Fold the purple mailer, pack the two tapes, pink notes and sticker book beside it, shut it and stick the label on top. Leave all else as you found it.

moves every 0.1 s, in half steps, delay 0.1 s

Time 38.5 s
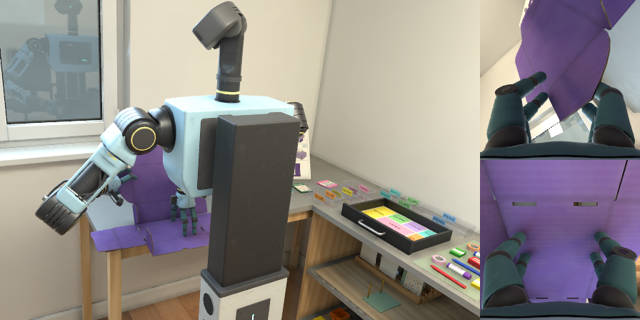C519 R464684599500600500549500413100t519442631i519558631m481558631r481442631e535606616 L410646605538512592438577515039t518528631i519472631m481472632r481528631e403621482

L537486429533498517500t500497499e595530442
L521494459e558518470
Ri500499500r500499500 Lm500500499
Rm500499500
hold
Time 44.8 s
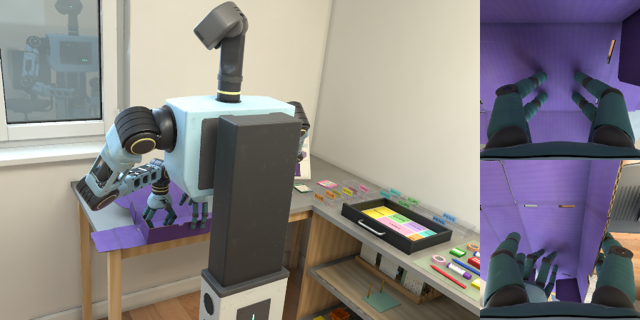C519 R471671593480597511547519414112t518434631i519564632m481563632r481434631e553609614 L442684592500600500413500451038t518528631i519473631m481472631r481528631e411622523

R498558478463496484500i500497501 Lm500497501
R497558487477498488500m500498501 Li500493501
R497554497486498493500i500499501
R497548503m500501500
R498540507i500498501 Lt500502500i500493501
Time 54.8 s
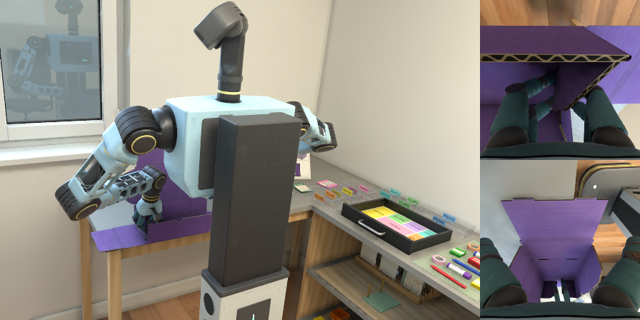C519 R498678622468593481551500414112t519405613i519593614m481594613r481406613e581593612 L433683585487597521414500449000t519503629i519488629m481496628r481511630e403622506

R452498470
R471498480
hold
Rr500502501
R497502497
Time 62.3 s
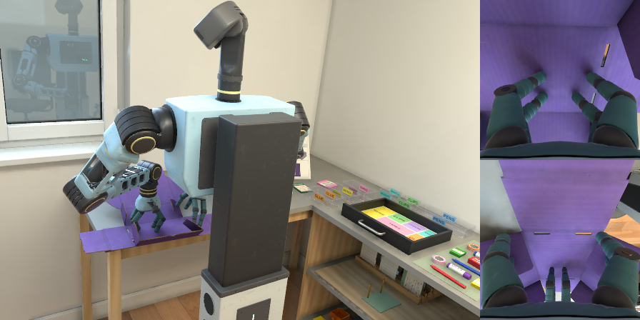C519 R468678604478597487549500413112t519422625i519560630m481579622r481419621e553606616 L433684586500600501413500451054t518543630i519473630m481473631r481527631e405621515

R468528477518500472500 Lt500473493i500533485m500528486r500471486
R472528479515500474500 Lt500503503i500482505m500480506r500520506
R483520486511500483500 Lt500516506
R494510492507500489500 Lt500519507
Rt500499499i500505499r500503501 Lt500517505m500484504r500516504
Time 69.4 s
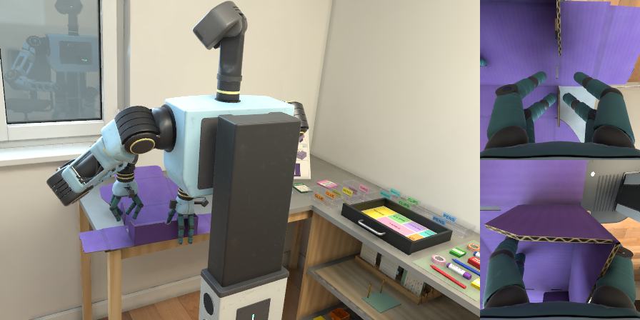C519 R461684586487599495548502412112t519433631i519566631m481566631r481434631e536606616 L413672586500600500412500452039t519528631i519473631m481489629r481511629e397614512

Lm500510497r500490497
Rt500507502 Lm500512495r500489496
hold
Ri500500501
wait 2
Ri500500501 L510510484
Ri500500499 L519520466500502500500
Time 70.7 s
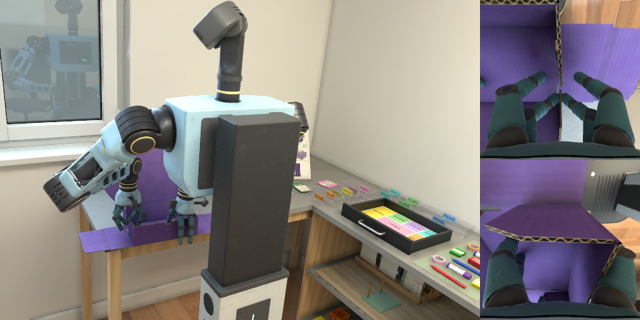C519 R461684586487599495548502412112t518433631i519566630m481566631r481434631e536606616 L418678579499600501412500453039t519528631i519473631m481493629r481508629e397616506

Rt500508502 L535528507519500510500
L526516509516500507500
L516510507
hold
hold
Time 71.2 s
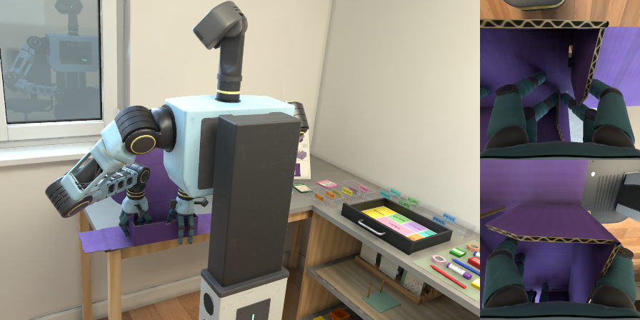C519 R461684586487599495548502412112t518434631i519566631m481566631r481434631e536606616 L423682580494599511412500453039t519528631i519473631m481493629r481508629e399619503

hold
L503502500t500491500i500508500
Lt500485500i500511499
Rt501508503 Lt500485499i500513498
Lt500484498i500513497
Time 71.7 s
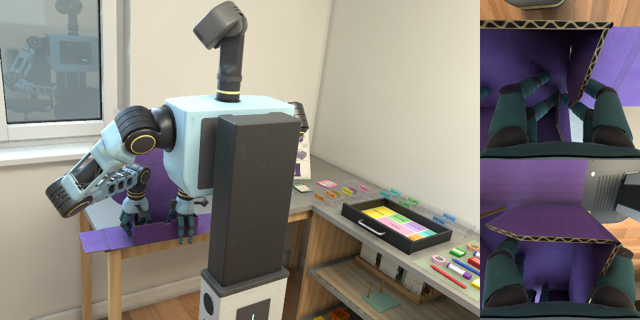C519 R461684586487599495548502412112t519434631i519566631m481566631r481434631e536606616 L423682580494599511412500453018t519516631i519481631m481493629r481508629e399619503

Lt500486497i500512497
Lt500489497i500511497
Li500510497
Rt500507503 Lt500491496i500511496
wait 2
Rt500514500m500488500r500512500 L503506497505500503500t500493497
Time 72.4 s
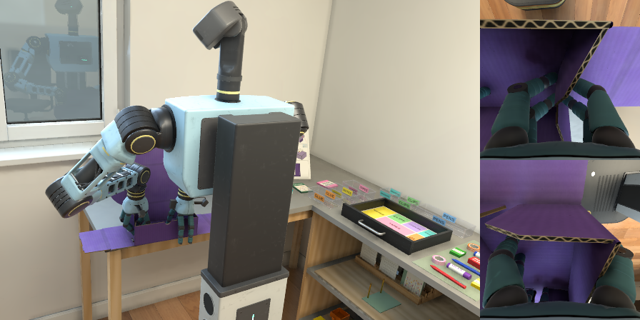C519 R461684586487599495548502412112t519434631i519566631m481566631r481434631e536606616 L423682580494599511412500453000t518505629i519490629m481493629r481508629e399619503

R503502497t500513500 L503512497514500507500t500490495
R503468497r500512500 L505518496519500510500t500487493
R503428495t500514501m500490499r500510500 L502520496519500510500t501484491
R503390495497502500500t500513500m500490500r500511500 L502516496514498507500t501482490
R512380498498506501500t500512495m500489498r500511496 Lt501481489
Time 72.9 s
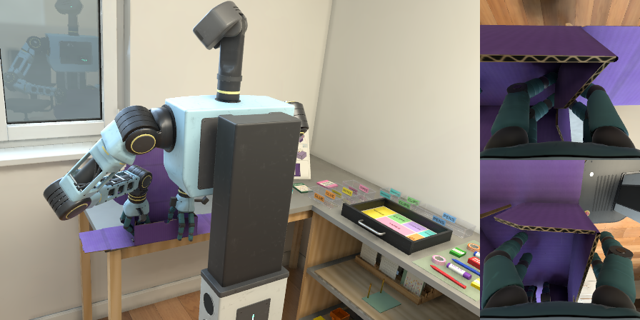C519 R462680586487599494548501412102t519447631i519566631m481554632r481447631e537605617 L423683580489597520412500453000t518504629i519490629m481493629r481508629e399619500

R536398515496518508500t500512488m500489491r500511491
R565428534496536517500t500506491i500501500m500489488r500509490 L502516499501500502500
R597462554493554526500t500504492m500494491r500506491 L504516499
R619488567493566532500t500502500i500493502m500494500r500505500
R626508567494572539500t500511497i500474505m500483499r500517497
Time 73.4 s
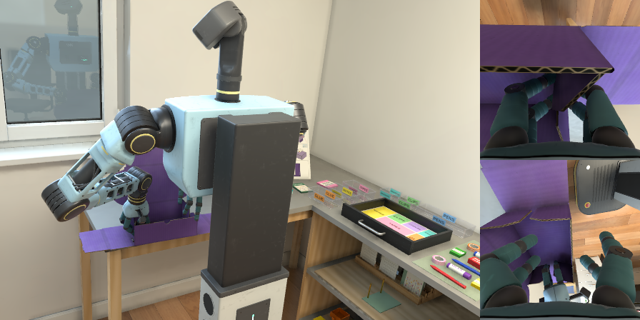C519 R470661590478597495532502405088t519462621i519566631m481538622r481462623e552598621 L423683580488597523412500453000t518502628i519488628m481493629r481508629e399619499

R625524559498572544500t500500498i500490499m500499497r500501497 Lt500499500
R618542542504570549500t500498498i500494498r500498496
R611554524508568550500i500500497 Lt501498499
R602562506511562551500i500494498 Lt501496498
R593568495513556549500i500491498 Lt501494498
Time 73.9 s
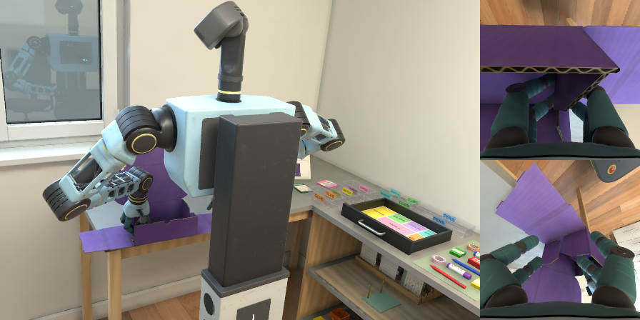C519 R493667602450585513480503402073t519464619i519553632m481535619r481465619e589589608 L423683580488597522412500453000t518504629i519489628m481494629r481508629e399619499

R569554486511540541500i500490494 Lt501491497
R540534485505522527500i500489488
Rt500507499i500489501m500490498r500510498
Rt499500500i500500498m500501500r500499500
Rt500499500i500499494m500501500r500499500
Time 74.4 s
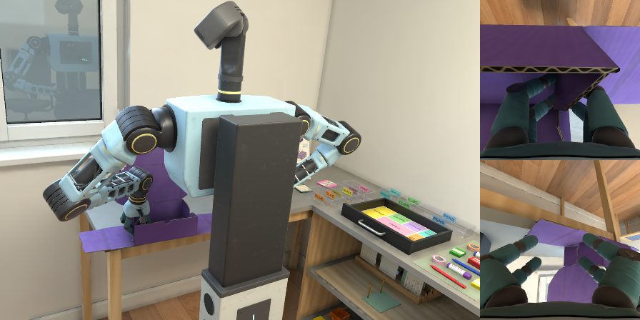C519 R506676602436570533454500411058t519464619i519538625m481535619r481465619e597588599 L423683580488597522412500452000t518503629i519489629m481494629r481508629e399619499

hold
hold
R516520494512518514500i500499497
R529540488523534528500
R540554482532544541500e479592463
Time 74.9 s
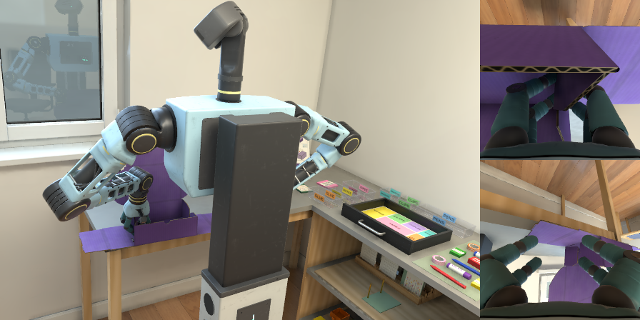C519 R507677602436568535452501412057t519463619i519537619m481536619r481464619e597589599 L423683580488597522412500453000t518503629i519489629m481494629r481508629e399619499

R540560479536548546500
R532570486539550546500
R520580496539552540500
R505578512534550531500
R490566529526544522500
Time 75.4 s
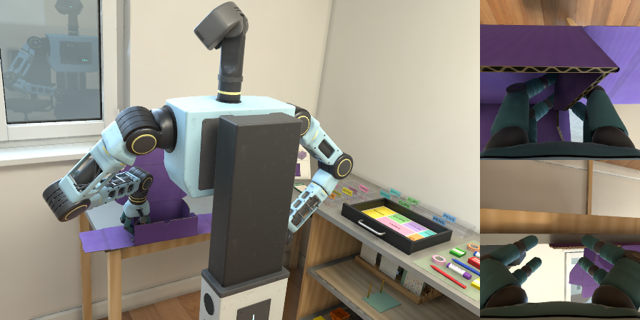C519 R514690601438536570426501433057t519463619i519537619m481536619r481464619e590612588 L423683580488597522412500453000t518503629i519489629m481494629r481508629e399619499

R476542549517534511500
R466516559507524505500
R470472548497514497500
R476436531489506493500
R479412512480496488500
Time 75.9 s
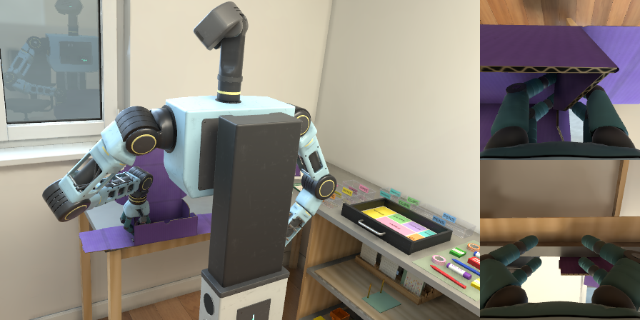C519 R510697610453521586412500452057t519463619i519537619m481536619r481464619e579624581 L423683580488597522412500453000t518503629i519489629m481494629r481508629e399619499

R474402503472490485500
R466406497463486484500
R460412492456484485500m500501501e540426550
R454424486450486490500e527434548
R452436483445488494500e516442544
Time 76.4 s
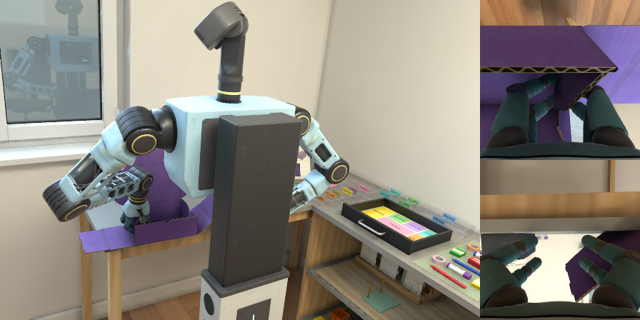C519 R505679611452544576415499447057t519463619i519537619m481536619r481464619e589611590 L423683580488597522412500452000t519503629i519489629m481494629r481508630e399619499

R449446480442492496500
R448450478441494498500
R443456475441496498500
R438462473442496496500
R433468470445498497500
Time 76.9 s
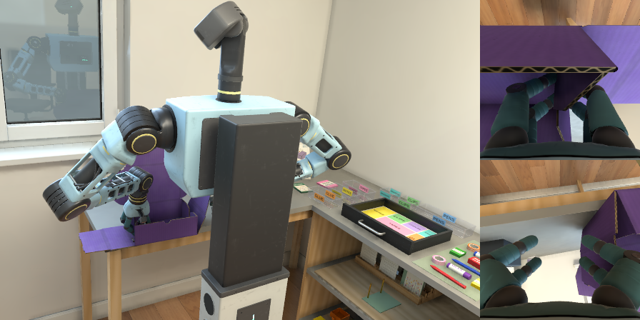C519 R495668606451571550418481447057t519463619i519537619m481537619r481464619e591602598 L423683580488597522412500452000t519503629i519489629m481494629r481508630e399619499

R429472468446498495500
R427476469450496490500m500500499
R426482471453492484500
R426496471459488477500
R428512474467488467500
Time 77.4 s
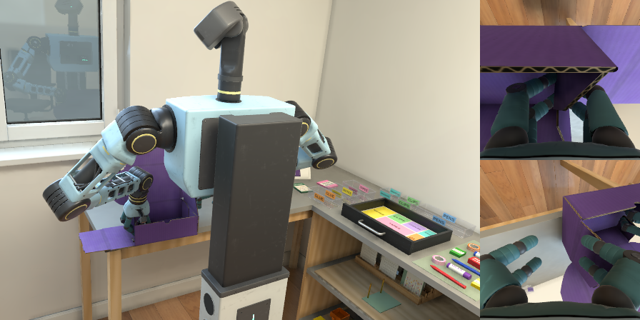C519 R482663599455587520417468455055t519463619i519535619m481537619r481464619e580606605 L423683580488597522412500452000t519503629i519489629m481494629r481508630e399619499

R442534481475488458500i500506501
R455554490483492449500i500509502
R465570495491494445500i500510502
R473572499499498446500i500509502
R483552499502498462500i500507502
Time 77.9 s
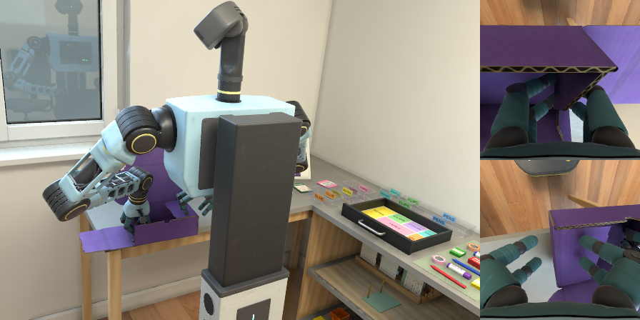C519 R471670596481598502413484453055t519463619i519535618m481537619r481464619e556614609 L423683580488597522412500452000t519503629i519489629m481493629r481509630e399619499

R492528499i500506502
hold
hold
R500504500502500499500i500502500m500500501
hold
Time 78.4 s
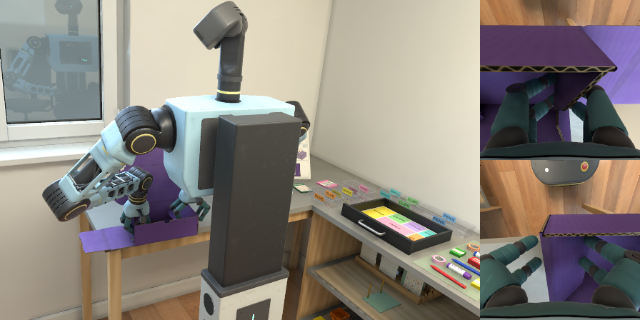C519 R469677595498600503412499452060t519463619i519540620m481536618r481464619e545617608 L423683580488597522412500453000t519503629i519489629m481493629r481508630e399619499

Ri500500499
hold
R500506503t500508494i500499500r500507494
R494514508499500498500
R489520512496500498500r500507495
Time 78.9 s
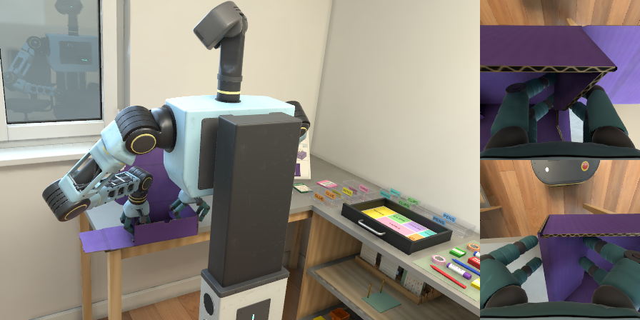C519 R469677596498600503412500452055t518467616i519539620m481536619r481467617e545617608 L423683580488597522412500453000t519503629i519489629m481493629r481508630e399619499

R483524514495500497500t500504497r500505496
R486522514495500497500t500503497r500503497
R492518512t500501500i500498500m500499500r500501500
R495512512496500498500t500506498i500486497m500487497r500509497
R496508511496498498500t500511495i500475492m500476491r500517492
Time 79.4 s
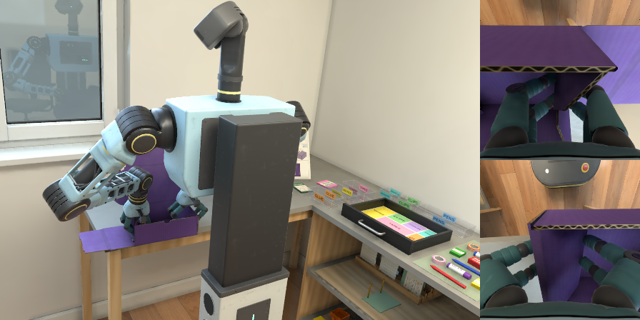C519 R467681598500600500412500452050t519473612i519539620m481537619r481472612e542617607 L423683580488597522412500453000t519503629i519489629m481493629r481509630e399619499

R500506513496500498500t500515492i500470488m500470487r500523488
R499504511496500498500i500479492m500478490
R496502508496500498500t500516490i500483481m500482481r500521485
R494502505496500498500t500516491i500489485m500487484r500520486
R494502505496498498500t500514493i500492488m500489487r500517489
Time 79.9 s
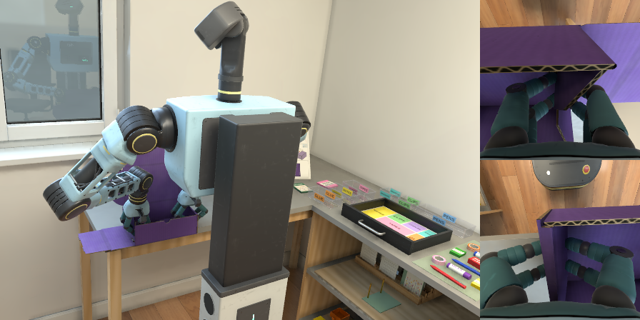C519 R468683601502600497412500452010t519485607i519511609m481513609r481486606e542617608 L423683580488597522412499452000t519503629i519489629m481493629r481509630e399619499

R494502505496498498500i500493493m500489490r500515491
R495500504496500498500
R497496503
R498494501497502497500
R501492502496502495500
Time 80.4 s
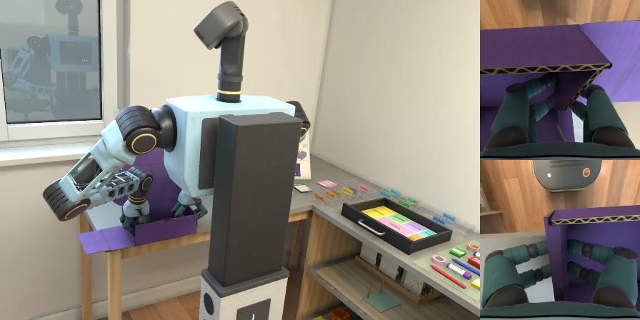C519 R469684602503600494413499451010t519488606i519514608m481515608r481490605e542617608 L423683580488597522412500452000t519503629i519489629m481493629r481509630e399619499

R501492502
R503492503495500497500
R503492503t500509492i500491493
R503494503
hold
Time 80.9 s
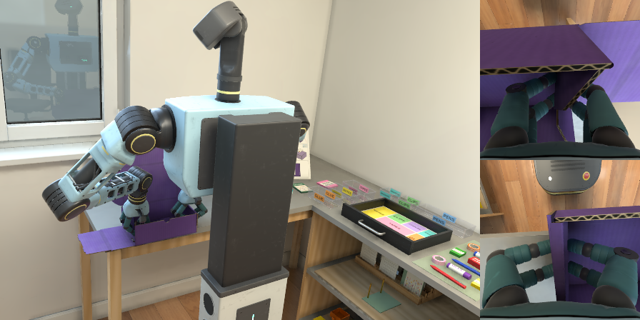C519 R469683602504600492413500451009t519489606i519515609m481516608r481491605e542616608 L423683580488597522412500452000t519503629i519489629m481493629r481509630e399619499

R503496503499502498500
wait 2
R498502504495500512500t500507493i500494496m500489493r500508494
R495506509489496527500t500506494i500497498m500492496r500506496
R492510512485494538500t500505495i500499499m500494497r500504497e554496502
R490510513488494542500t500504496i500499500m500495498r500503498
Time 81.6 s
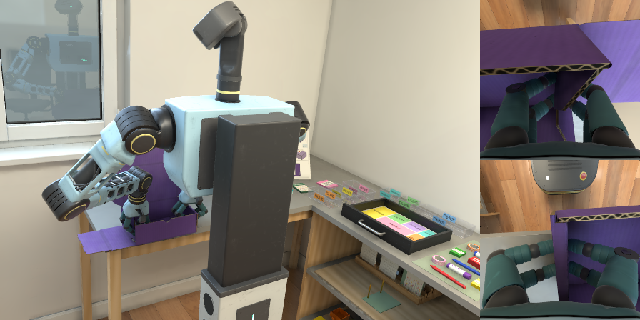C519 R468684603496599488414491450010t519490605i519516609m481517609r481491604e547616608 L423683581488597522412500452000t519503629i519489629m481493629r481509630e399619499

R492514509490496537500i500499499
R492520506491498533500t500502497m500496497r500502499
R492528506492500528500t500502498i500499499r500501500
R494532505494502521500t500501498r500501501
R497528503496502514500m500495498
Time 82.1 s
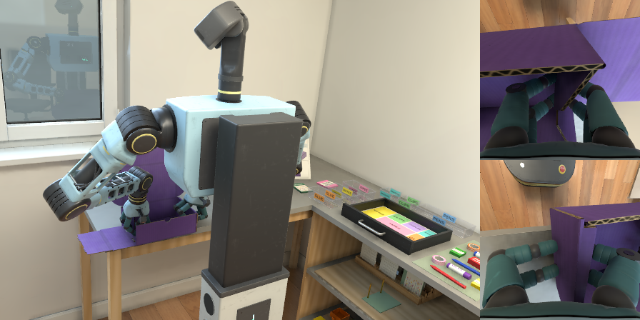C519 R467685604474595481420468449011t519490605i519518610m481518609r481491603e555616607 L423683581488597522412500452000t519503629i519489629m481493629r481509630e399619499

Rm500495498r500501501
Rt500500501i500495495m500494496r500500503
hold
R499516498t500500501i500495496
hold
Ri500498499m500497499r500501501 L502512496493498498500
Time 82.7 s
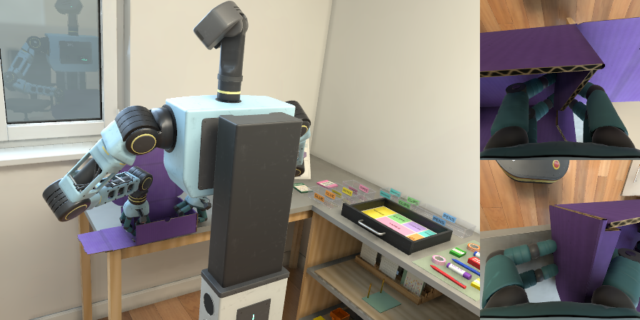C519 R466687605469593481422463450013t519489606i519518608m481519608r481490604e556617607 L423683580488597523412500452000t519503629i519489629m481493629r481509630e399619499

Rt500501500i500500501m500500501r500500499 L499504496482490491500
Rt500498500i500502500m500502500r500498500 L499500496478488490500
Rt500496500i500504500m500504500r500496500 L500500497485490492500t500498499
Rt500488502i500508502m500508502r500488503 L502500499t500496497i500513495
Rt500484504i500511504m500511505r500483506 Lt500495495
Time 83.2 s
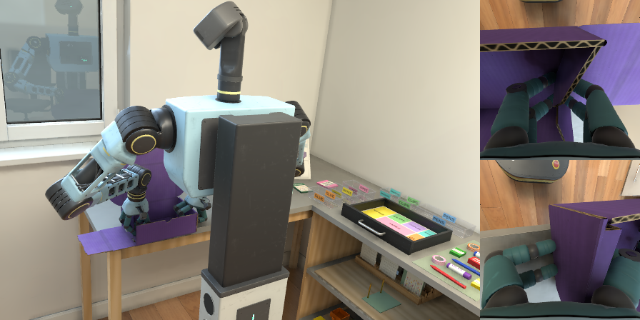C519 R466687605468593481422463450017t519487606i519520609m481521609r481489604e556617606 L422683580491599513415500447000t519503630i519488630m481493629r481509629e399619502

Rt500489504i500511505m500511505r500487506 Lt500491493i500511495
Ri500509504m500509504 Lt500489492i500510496
Ri500507503m500506503 Lt501486492
Rt500499501r500499501
Rt500504499i500503501m500502501r500504499
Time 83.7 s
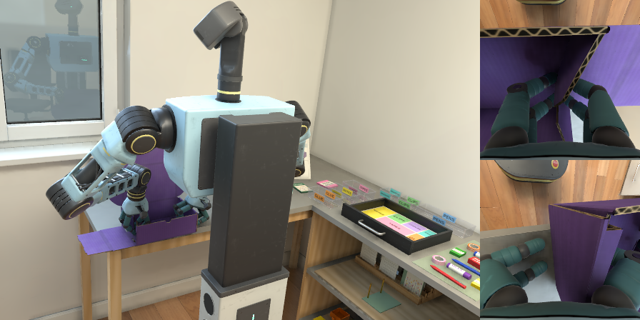C519 R466687605468593480422462450040t519474610i519530614m481531615r481474610e557617606 L422682580492599512415500447000t518504628i519489629m481494629r481509629e400619502

R499508498501498492500i500501500m500501500r500504499
R494504500504496486500i500500499m500499500
R490498501506496482500t500506499r500503499
R488490502507496481500r500506500
R491484502507494481500t500505500
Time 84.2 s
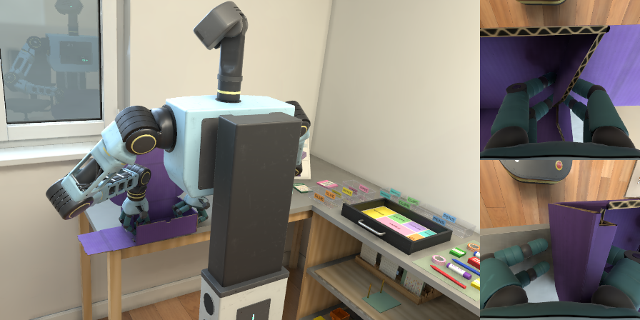C519 R465687605473595482421467448036t519478609i519531615m481532616r481477610e554617607 L422682580492599512415500447000t519503627i519488629m481494629r481509629e400619502

R493482501507494481500r500505500
R496484501506496482500t500500499
R498490501507498484500t500505496i500490497m500490497r500508495
R500494500506500485500t500510492i500481491m500480491r500514489
R503498500506500485500t500513490i500475486m500475486r500519484
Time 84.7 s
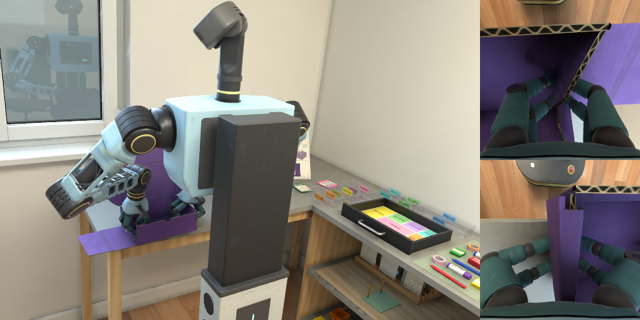C519 R464685606486598486419480445032t519482609i519530614m481531615r481482610e547616609 L422682580492599512415500447000t519503627i519488629m481494629r481509629e399619502

R502498499506500485500t500510493i500482490m500482490r500515487
R500498497506498485500t500513494i500489490m500489489r500517491
R500498497506498485500t500512495i500495495m500495494r500515494 Lt500498501
R500496497505498488500 Lt500496501
R500496497505500488500i500493494 Lt499494500
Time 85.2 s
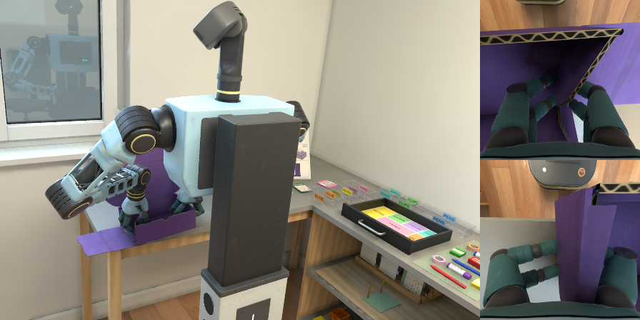C519 R465685607497599490418492444004t519493605i519513606m481514607r481494604e542615609 L422682580492599512415500447000t519504628i519489629m481494629r481509630e399619502

R499498498504500486500r500512492 Lt499489497i500509497
R499498498t500507494 Lt500486493i500508497
R500498497 Lt500486493
R500498497
R500498497t500507493m500492495
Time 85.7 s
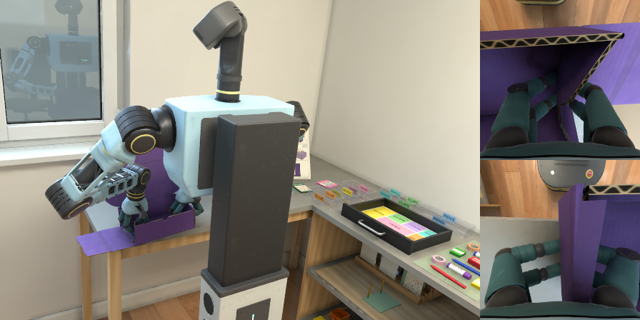C519 R466684607504600493417499444003t519495606i519515607m481516607r481496605e539615609 L422682580492599512416500446000t518503630i519489630m481494629r481510630e399619502

R500496497497498505500
R500494497493498511500
R500492497492500515500t500508492i500491494r500511491
R499492496490500516500m500492496
R497492497490500519500
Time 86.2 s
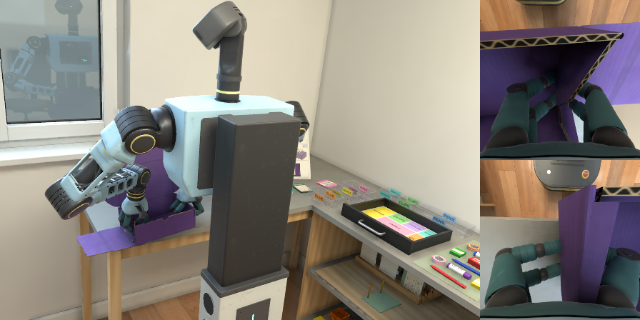C519 R466684607499599490418494444004t519496605i519516607m481516607r481496605e541615609 L422682580492599512415500447000t518503630i519488630m481494629r481509630e399619502

R497490497490500519500r500511490
R495488497491500518500t500508491
Ri500491494m500493496r500513489
hold
L503506497i500511496
hold
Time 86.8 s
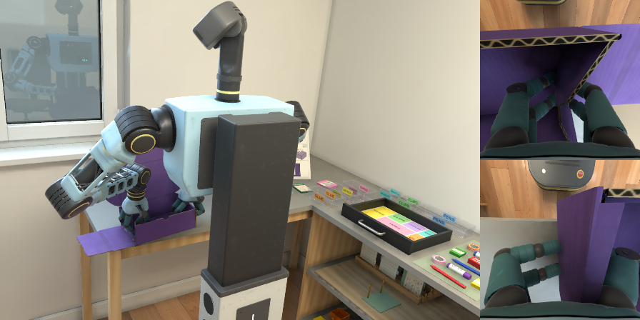C519 R466684607495599488418489444004t519495606i519515607m481515607r481494605e544615609 L422682580492599512415500447000t518502630i519488630m481494629r481509630e399619502

Rt500509490i500492495m500494497r500513488
R497496497490500519500t500508491i500495497m500498499r500511490
R499504498487502532500t500507492i500498499m500500501r500510492
R500512500484502540500t500506493i500500499m500502501r500509493
R500516500485504541500i500501500m500502501
R500518500487504537500t500507494i500501500r500509493
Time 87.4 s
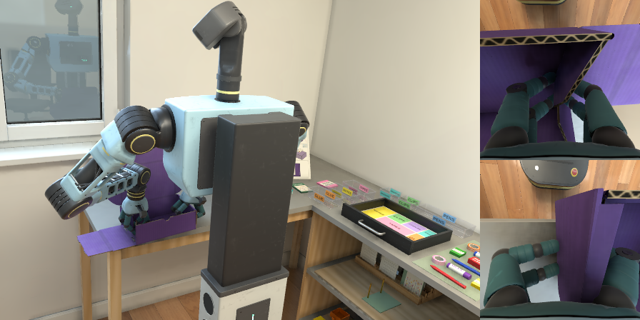C519 R466686607484597484420478445008t519492606i519517608m481517609r481492606e549616608 L422682580492599513416500447000t517502630i519487630m481494629r481509629e399619502

R500512500489504533500
R503514497491502523500t500504497r500507494
Ri500499499m500500499
Rt500501501i500502500m500502500r500503498
R503514497m500503500r500502499
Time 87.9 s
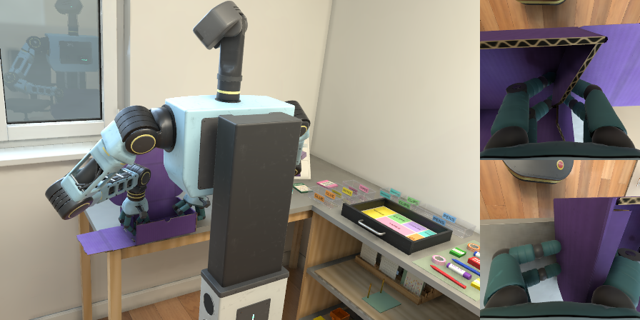C519 R465687607472594481423466446008t519494605i519519609m481519609r481494606e554617607 L422682580492599512415500447000t518502630i519487630m481494629r481509630e400619502

Rt500501501m500502500
hold
R503520497t500501500r500502499
Rr500501500
R503522497t500499500i500501500m500501500r500499500
Rt500497500i500503500m500503500r500497500
